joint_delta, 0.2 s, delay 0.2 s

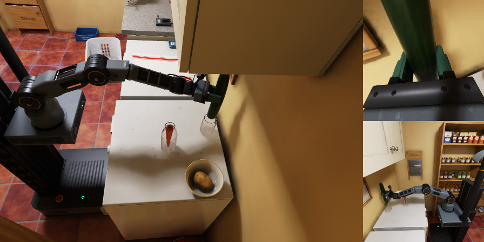R joints -1 60 51 -135 30 138, 853 -47 280, 94 -33 2, -33 -94 1, 42. Torso joints 524. Camera 566 -699 941, 13 61 -79, 99 -9 9

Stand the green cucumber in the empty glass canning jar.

R500521496469519537491
